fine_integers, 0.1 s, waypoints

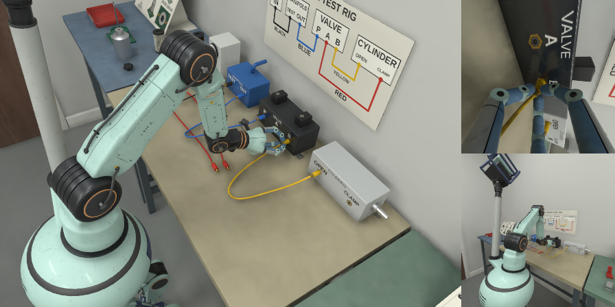R 594 119 50, 92 -9 -38, 26 -59 76, 11, tips 0 -15 146, 11 6 145, -11 7 145. Base. Camera 45 -589 924, 31 61 -73, 90 -43 2
59444,11882,5045,20160,9412,12858,1089,0,-1463,14587,1101,639,14512,-1103,682,14484,0,0,0

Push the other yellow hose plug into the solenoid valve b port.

59454,11820,5078,20197,9427,12675,2502,0,-2046,14616,1771,970,14625,-1712,1024,14596,33,4,-3
